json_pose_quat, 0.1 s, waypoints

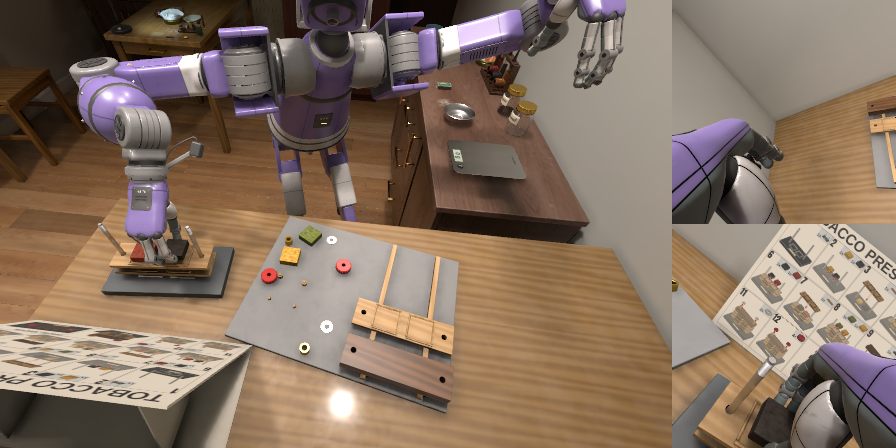R 396 -405 918, 0 0 -100, 95 -30 0, 35, tips 15 21 124, 24 71 126, 6 71 125, -11 43 55. L 419 300 1215, 0 0 -100, -100 0 0, 96, tips 15 12 123, 21 -106 124, 4 -106 125, -13 -107 122. Base. Camera 837 -228 1438, -61 22 -76, 29 96 4
{"right": {"position": [0.396, -0.405, 0.918], "rotation": [0.002, -0.808, -0.590, 0.000], "gripper": 0.035, "thumb": [0.015, 0.021, 0.124], "index": [0.024, 0.071, 0.126], "middle": [0.006, 0.071, 0.125], "ring": [-0.011, 0.043, 0.055]}, "left": {"position": [0.419, 0.300, 1.215], "rotation": [0.000, -0.708, 0.706, 0.000], "gripper": 0.096, "thumb": [0.015, 0.012, 0.123], "index": [0.021, -0.106, 0.124], "middle": [0.004, -0.106, 0.125], "ring": [-0.013, -0.107, 0.122]}, "base": [0.000, 0.000, 0.000]}

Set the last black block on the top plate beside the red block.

{"right": {"position": [0.396, -0.405, 0.905], "rotation": [0.001, -0.808, -0.589, -0.001], "gripper": 0.021, "thumb": [0.016, 0.039, 0.120], "index": [0.023, 0.061, 0.124], "middle": [0.006, 0.062, 0.123], "ring": [-0.010, 0.043, 0.056]}, "base": [0.001, 0.000, 0.000]}
